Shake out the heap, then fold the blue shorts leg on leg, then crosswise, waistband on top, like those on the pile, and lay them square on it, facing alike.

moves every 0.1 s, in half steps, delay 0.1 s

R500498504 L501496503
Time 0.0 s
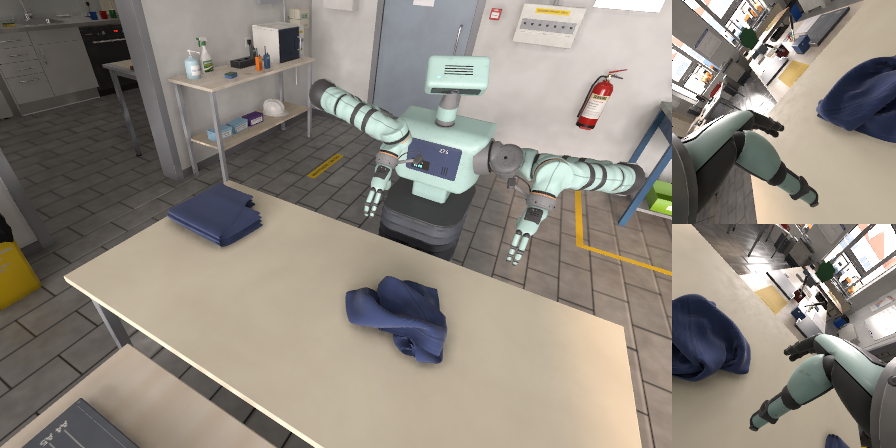C537 R540632449500600500449500414081t513490603i518589604m503590605e499577521 L624634410500600500551500586080t513510603i518411604m503411605e706602452

R493496507501504503500
R484496514504510505500
R474496522506516509500
R463496528509520513500
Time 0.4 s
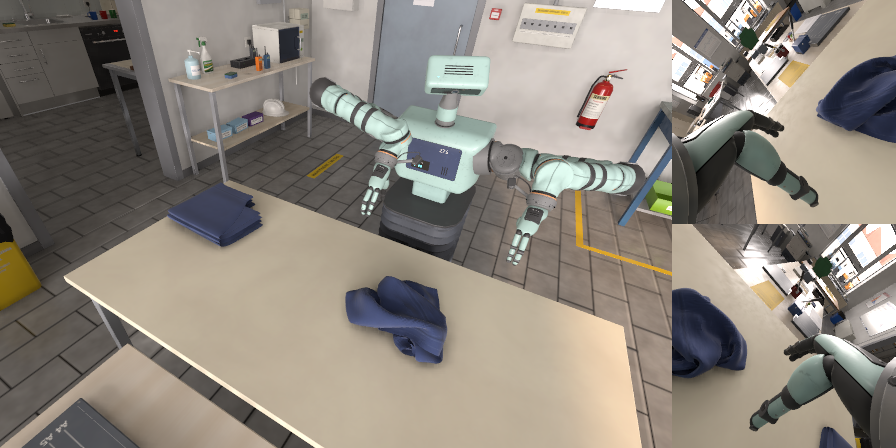C537 R537632452496600503443500418081t513490603i518589604m503590605e499575522 L624634410500600500551500586080t513510603i518411604m503411605e706602452

R456496531510524514500
R455496533512526515500
R456496531513526513500
R456496531513526513500
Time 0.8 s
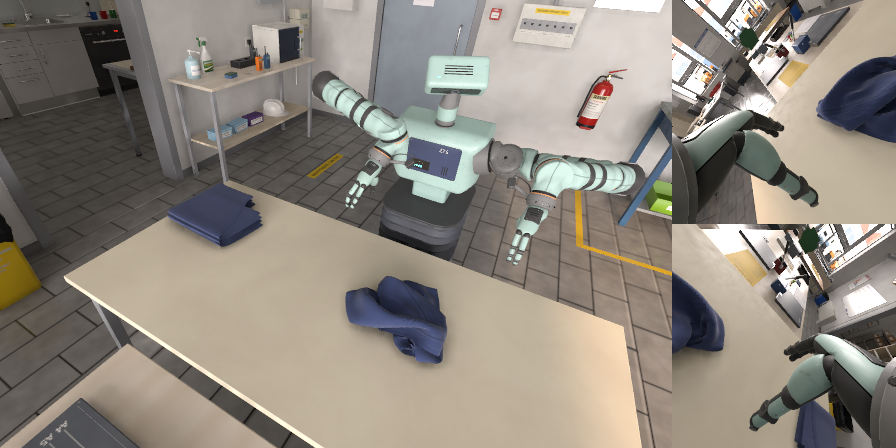C537 R527631458488598513429500430081t513490603i518589604m503590605e501570525 L624634410500600500551500586080t513510603i518411604m503411605e706602452

R454496530513526513500
R453496532514526511500
R455498533515526510500
R456498531515526510500
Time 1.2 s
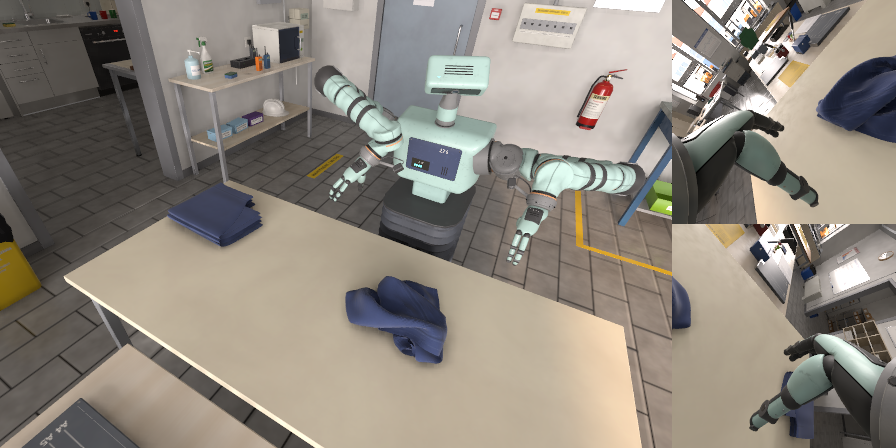C537 R517631465484595526416500446081t513490603i518589604m503590605e503567526 L624634410500600500551500586080t513510603i518411604m503410605e706602452

R454496530517526511500
R453496532518526509500
R461498527515522507500
R470498521511516505500
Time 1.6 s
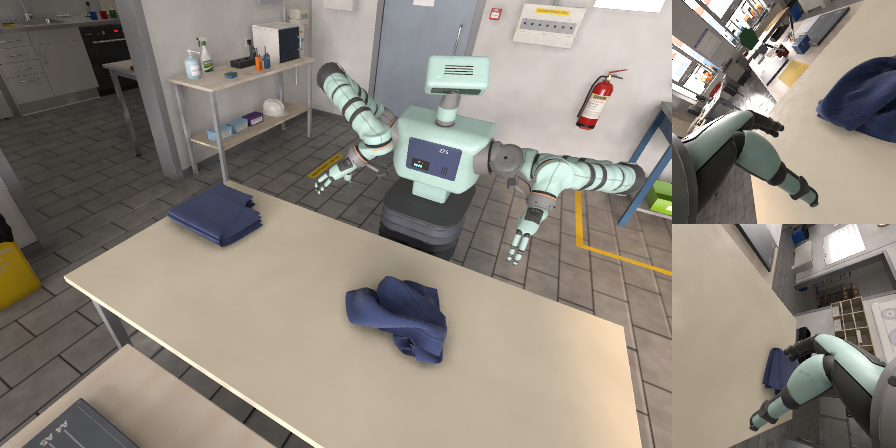C537 R507631472484590541407500463081t513490603i518589604m503590605e505565526 L624634410500600500551500586080t513510603i518411604m503411605e706602452

R481498514507510504500
hold
R500496504500500500500
hold
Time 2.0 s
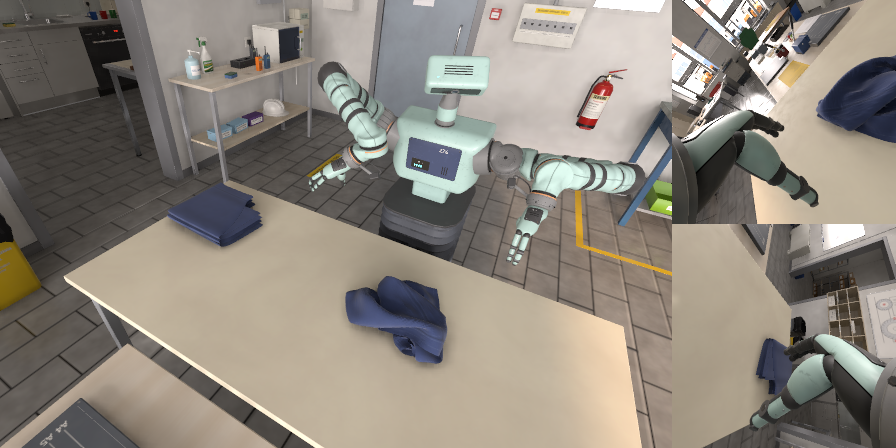C537 R505631473485588544406500467081t513490603i518589604m503590605e505565526 L624634410500600500551500586080t513510603i518411604m503410605e706602452

hold
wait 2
R497498505
hold
R500496504
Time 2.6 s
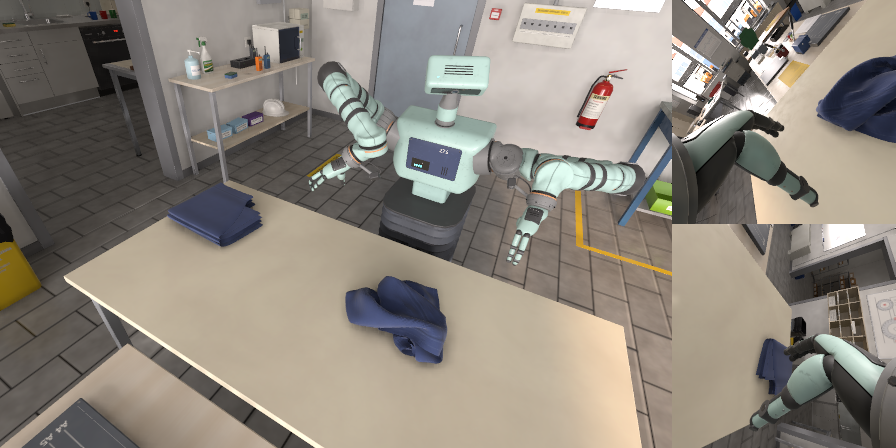C537 R505631473485588544406500467081t513490603i518589604m503590605e505565526 L624634410500600500551500586080t513510603i518411604m503411605e706602452

hold
hold
R508502488496496500500 L493500507
R516508468492490497500t500501500 L484504511t500499500
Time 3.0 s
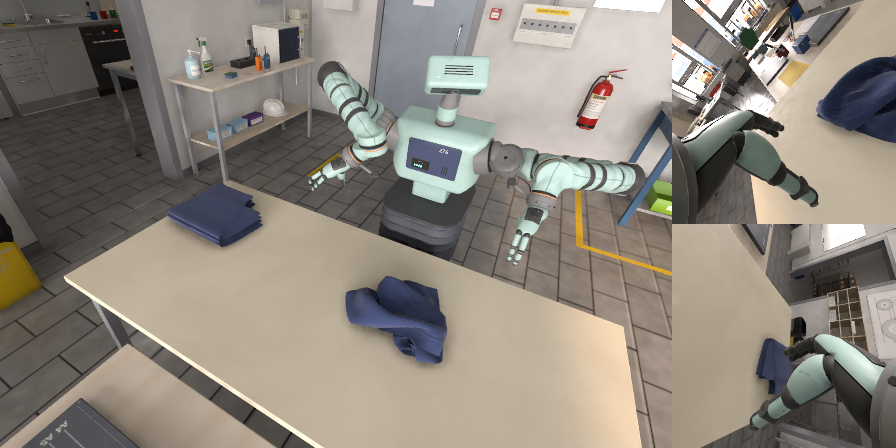C537 R506631472484589543406500466081t513490603i518589604m503590605e505565526 L623634410500600500551500586080t513510603i518411604m503410605e706603452

R524514449489484495500t500505501i500497501m500498500 L474508514500498500500t500495501i500503501m500502500
R531520437485480493500t500501501i500498501e497532467 L466514519t500499501i500502501
R533526433484478492500 L463520521498498499500
R533528433484476492500t500499500i500499500m500498500 L461522520498498499500t500501500i500501500m500502500
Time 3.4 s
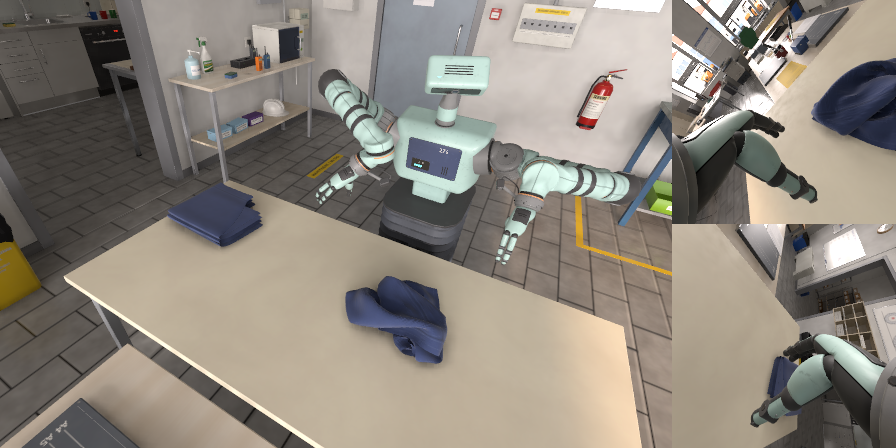C537 R512636458483593532412500453081t513491604i518587605m503588605e506571518 L617638413500600500550500587080t513509604i518413605m503412605e701609445

R532532435484476492500t500501500 L463528521500496500500t500499500
R531536437483478489500t500502501i500499500m500498500 L463532521500496500500t500498501i500501500m500502500
R530542438483478489500t500505501i500499500 L461536520499496502500t500495501i500501500
R529546440485476490500t500502500i500502499m500498500 L458542521499494502500t500498500i500498499m500502500
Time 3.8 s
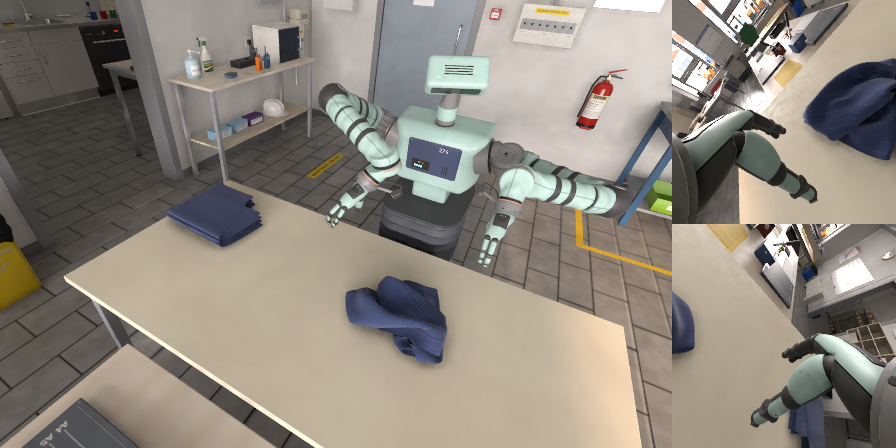C537 R519644443485597519421500438078t513493604i518582606m503586605e506580511 L608646417500600500547500588078t513507604i518418606m503414605e693616439

R528550442486476489500t500504501m500499500 L458548521500494500500t500496501
R527554446486476489500t500510501i500499500m500496500 L458552521500494500500t500490501i500501500m500504500
R524558451488478490500t500501500i500502499m500497500 L457556522500492500500t500499500i500498499m500503500
R522562455490478489500t500501499m500496500 L457562522500492500500t500499499m500503500
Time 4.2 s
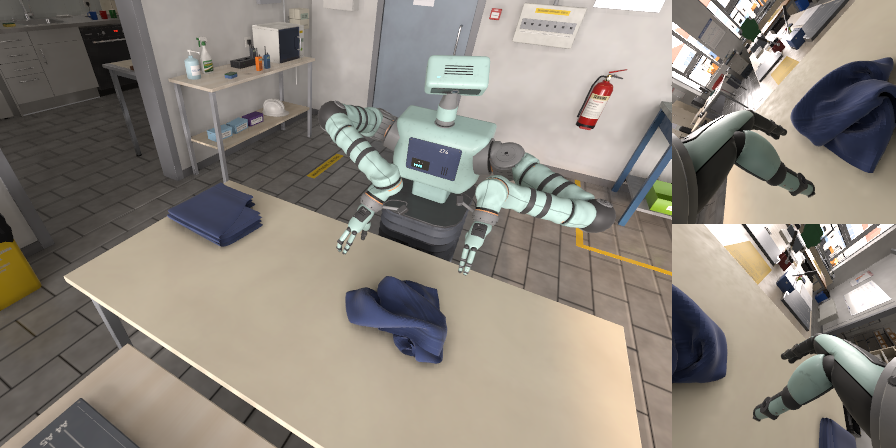C537 R526657430491599509433500426068t513501605i517578607m503583605e507591505 L599658421500600500542500591067t513499605i517422607m504417605e682625434

R519566463490480489500t500497499i500504498 L459566519500492500500t500503499i500496498m500502500
R516568468489482491500t500500499i500504498m500497500e495572485 L462572518500492500500t500500499i500496498m500503500e454566497
R513568473491484492500t500501500i500504498 L468574517499492502500t500499500i500496498
R511566479494486494500t500502500m500498500 L470572517499492502500t500498500m500502500
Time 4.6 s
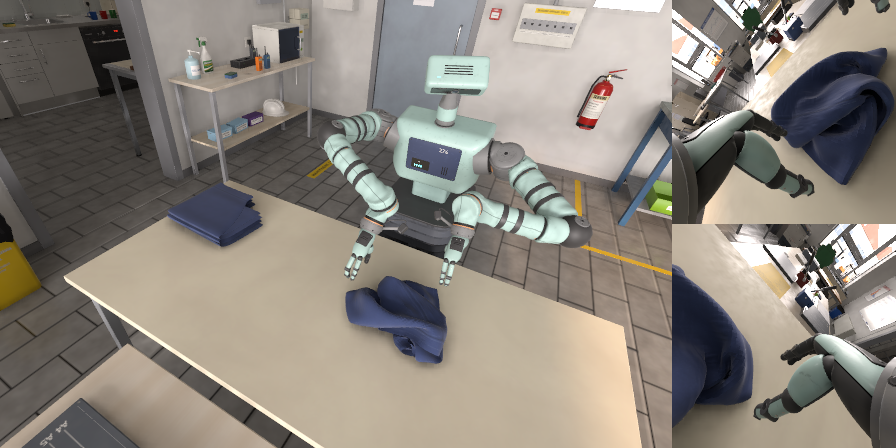C537 R530672422497600502444500417068t513499604i517579607m504580605e506605501 L590675425500600500536500593068t513501604i517421607m504420605e672638433

R509554487496490495500t500508501i500503499m500497500 L475558513500492500500t500492501i500497499m500503500
R506538494496494495500t500501500i501506498m500499500 L485540509500494500500t500499500i501494498m500501500
R501518498497496498500i501504498 L491520506i501496498
hold
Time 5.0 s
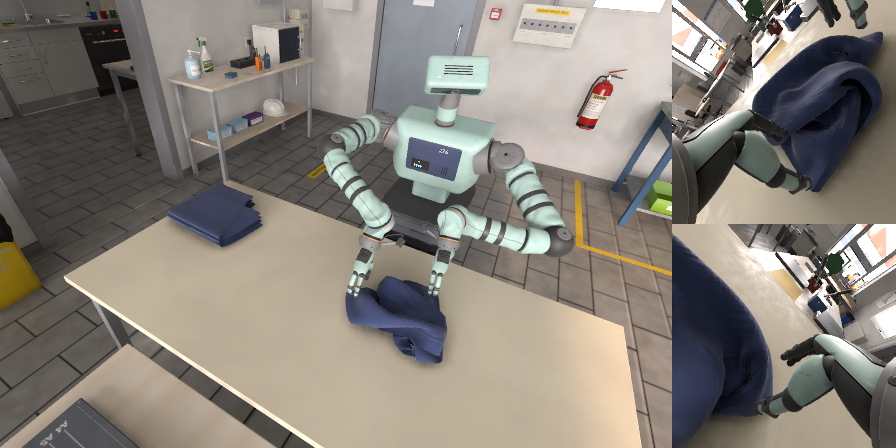C537 R531681419500600500449500414065t513502605i518580607m504578605e507612500 L586685426500600500532500595064t513498605i518420607m504422605e667645434

hold
Ri500503498 Li500497498
Ri500503498 Li500497498
Rt500503500i500505498m500499500 L501496503t500497500i500495498m500501500
R501502503t500501500i500506498 L501500503t500499500i500494498
R502510504i500503498 L501506503i500500498
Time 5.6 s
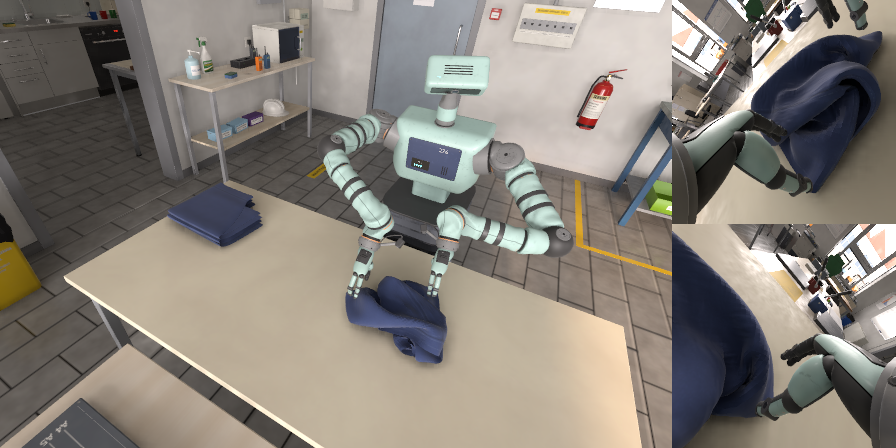C537 R531682419500600500449500414065t513502604i518580607m504578605e507613500 L586685426500600500532500595064t513498604i518420607m504422605e668645434

R502520504t500501500i500497498m500498500 L500512500t500499500i500505498m500502500
R501530503t500506500i500502499 L500520500i500506499m500502500
R499530502t500516500i500497501m500495500 L500520500t500494500i500497500m500503500
R501522503t500501500i500503499m500499500 L500514500t500482499i500504501m500507499
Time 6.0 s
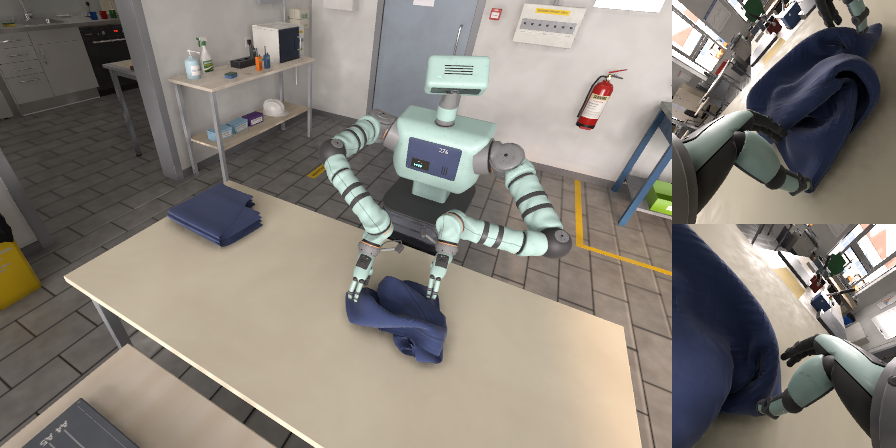C537 R531688419500600500449500414059t513507605i518581606m504576605e508617500 L586690426500600500532500595060t513497604i518423606m504424605e668648435

R502514504i500498499 L501508503t500497500i500503500m500501500
Ri500498499 Lt500490500i500512499m500504500
Rt500496500 Lt500508500i500500499m500498501
Rt500501500m500499500 Lt500507500
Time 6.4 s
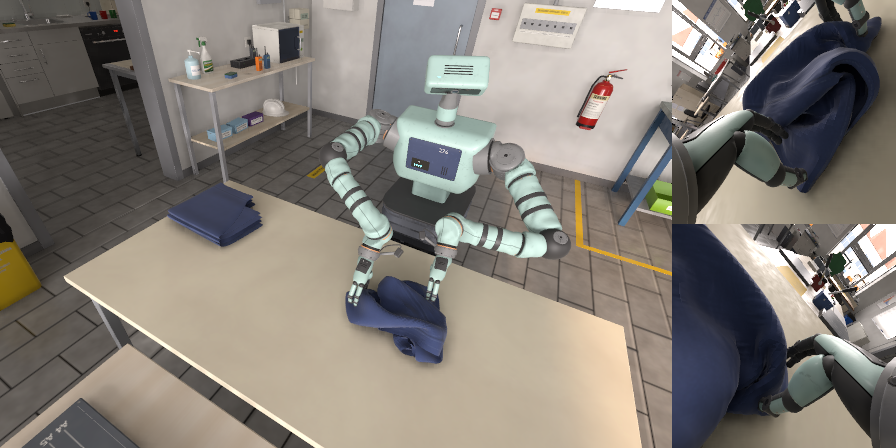C537 R532690419500600500449500414060t513505605i518578606m504575605e508618499 L587691426500600500532500595046t513487605i518430606m504428605e668649436

Rt500499500i500497500m499500500 Li500496500
Rm499500500 Lm500499500
Rm500501500
Rm501500500 L501494503
hold
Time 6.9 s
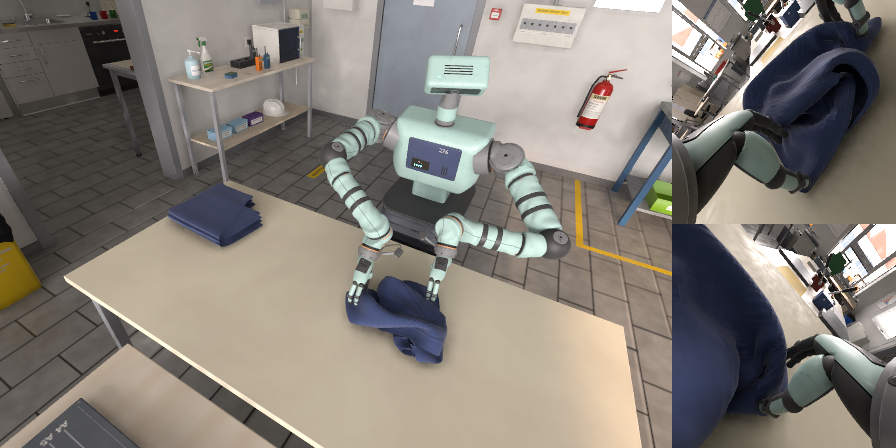C537 R532690419500600500449500414059t513504605i517575606m503575605e508618499 L587691426500600500532500595057t513495605i518426605m504426606e668648436

hold
L498496503
hold
hold
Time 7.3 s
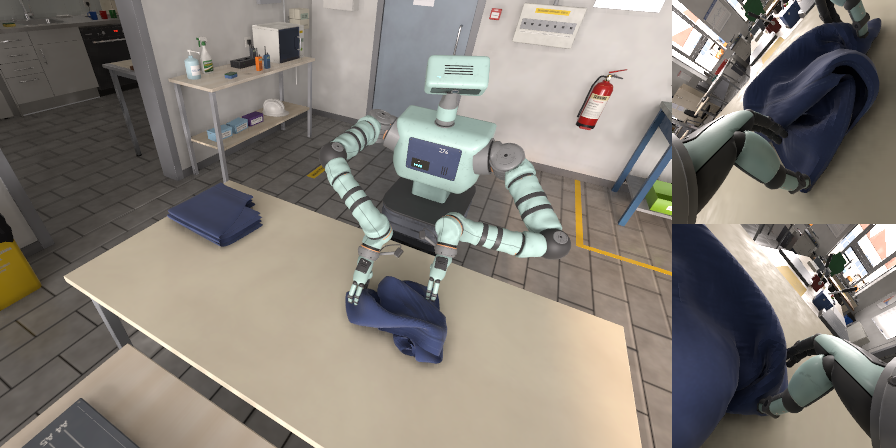C537 R532690419500600500449500414059t513504605i517575606m504575605e508618499 L586691426500600500532500595057t513495605i518426605m504426606e668648435

L501498503
R501500503 L501502503
R501502503 L501504503
R499504502 L501502503
R499504502 L499500502
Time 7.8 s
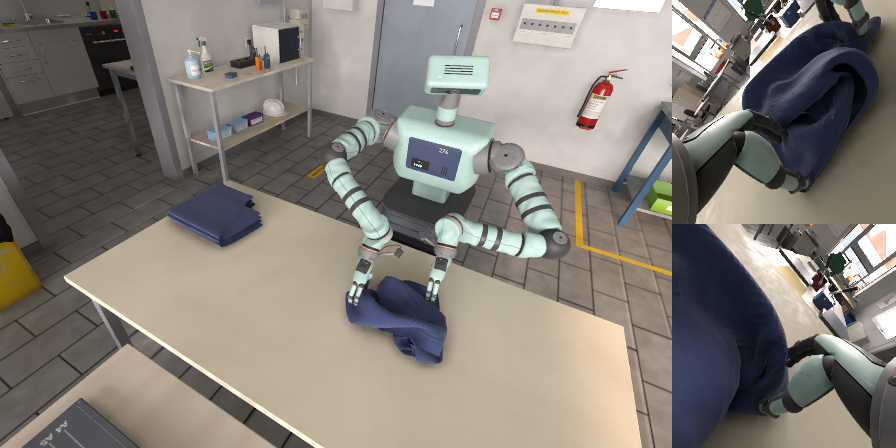C537 R532691419500600500449500414059t513504605i517575606m504575605e508619499 L587692426500600500532500595057t513495605i518426605m504426606e668649436

R500504504 L499502502
R500502504 L501502503
R501502503 L501502503
R501502503 L501502503
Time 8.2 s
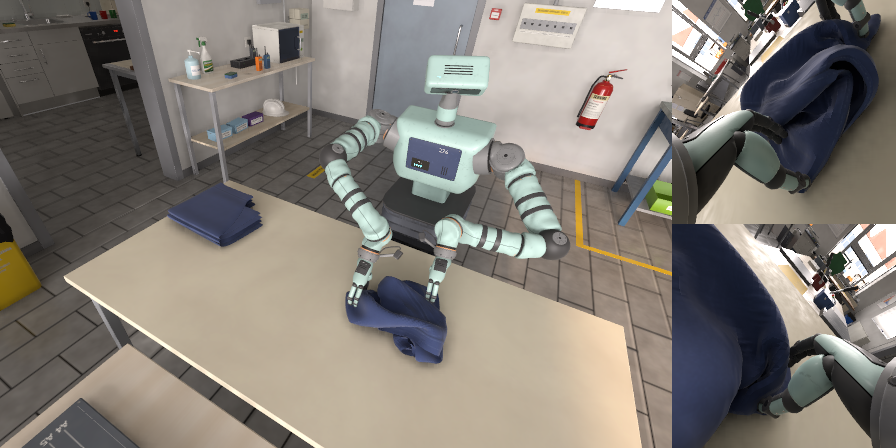C537 R532692419500600500449500414059t513504605i517575606m504575605e509620499 L587693426500600500532500595057t513495605i518426605m504426606e668650436

R501502503 L501502503
R501504503 L501502503
R501504503 L499502502
hold
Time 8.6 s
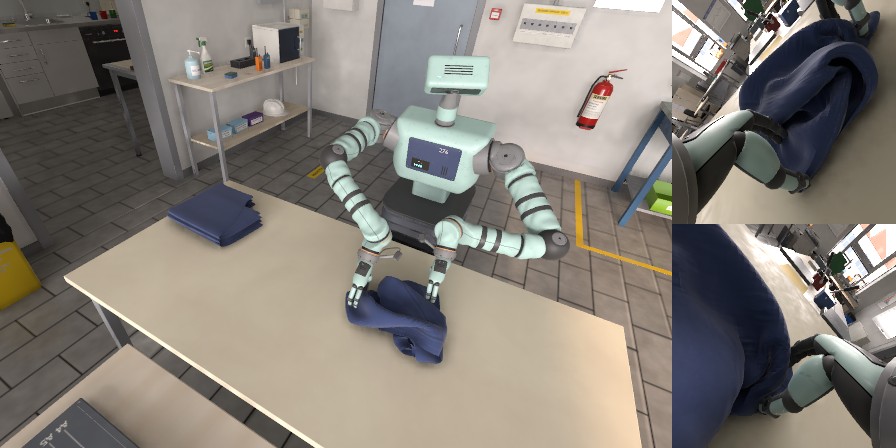C537 R532694419500600500449500414059t513504605i517575606m504575605e509621499 L587694426500600500532500595057t513495605i518426605m504426606e668650436

hold
hold
Rt500499500 L500498504
R499500502 L501500503
R499502502 L501502503
